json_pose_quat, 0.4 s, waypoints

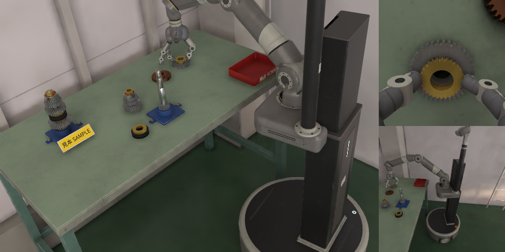R 743 -145 40, 0 0 -100, 84 55 0, 49, tips 0 -38 176, 30 95 176, 0 35 178, -30 94 176. Base. Camera -527 1307 1094, 52 -59 -61, -80 -59 -11
{"arm": {"position": [0.743, -0.145, 0.040], "rotation": [0.000, -0.475, -0.880, 0.000], "gripper": 0.049, "thumb": [0.000, -0.038, 0.176], "index": [0.030, 0.095, 0.176], "middle": [0.000, 0.035, 0.178], "ring": [-0.030, 0.094, 0.176]}, "base": [0.000, 0.000, 0.000]}

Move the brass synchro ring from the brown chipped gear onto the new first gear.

{"arm": {"position": [0.744, -0.145, 0.040], "rotation": [-0.004, -0.475, -0.880, 0.003], "gripper": 0.056, "thumb": [0.000, -0.042, 0.176], "middle": [0.000, 0.039, 0.178], "ring": [-0.030, 0.095, 0.176]}}
